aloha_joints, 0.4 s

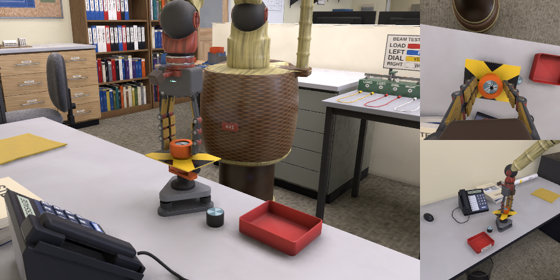R joints -6 32 26 83 0 40 -167, 657 61 161, -1 0 -100, 12 99 -1, 63. Torso joints 264. Camera 1400 479 441, -86 -40 -30, -42 91 0
[-0.097, 0.552, 0.447, 1.441, -0.004, 0.705, -2.919, 0.48, 0.264]

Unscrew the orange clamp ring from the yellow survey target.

[-0.099, 0.552, 0.446, 1.440, -0.006, 0.707, -2.862, 0.49, 0.264]
